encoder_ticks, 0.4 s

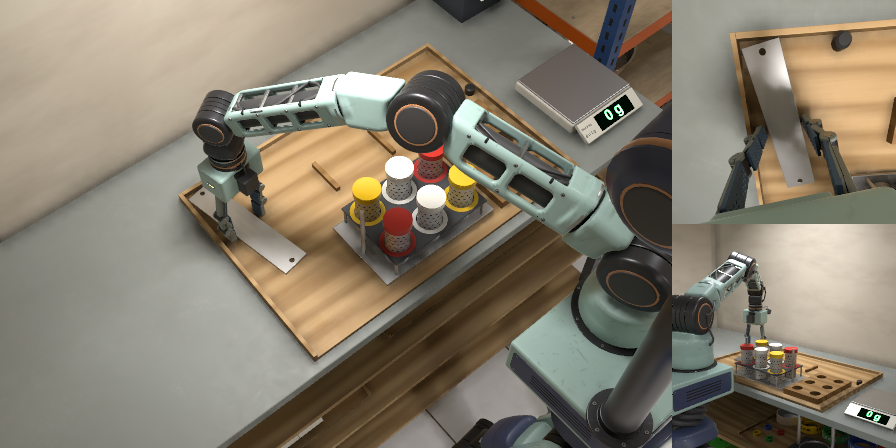R joints -18 66 21 51 -21 66 25, 628 301 38, 0 0 -100, 18 -98 0, 63. Torso joints 403. Base. Camera -191 656 1286, 46 -32 -83, -62 -78 -5
1844,2804,2287,2624,1810,2799,2337,63,403,0,0,2048

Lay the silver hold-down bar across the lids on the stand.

1843,2811,2285,2625,1809,2792,2337,63,403,0,0,2048
